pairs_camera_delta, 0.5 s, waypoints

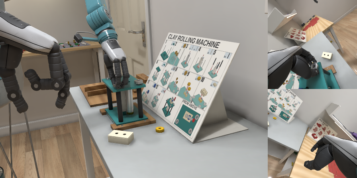R -137 18 420, 8 95 30, 99 -9 4, 24, tips 15 19 125, 15 74 125, 6 43 74. L -54 -20 909, 7 95 29, -56 -21 80, 19, tips 15 -30 124, 24 -64 126, 6 -64 125. Base. Camera 393, -8 -95 -29

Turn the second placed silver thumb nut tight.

R: position x=+0 y=+0 z=+0 grip=+1 thumb thumb_x=+0 thumb_y=+0 thumb_z=+0 middle middle_x=+0 middle_y=+1 middle_z=+0 | L: position x=+0 y=-2 z=-1 rotation rx=-3.0 ry=-36.7 rz=-11.3 grip=+5 thumb thumb_x=+0 thumb_y=+3 thumb_z=+0 index index_x=+0 index_y=-3 index_z=+0 middle middle_x=+0 middle_y=-3 middle_z=+0 | base forward=+0 left=+0 turn_left=+0.0
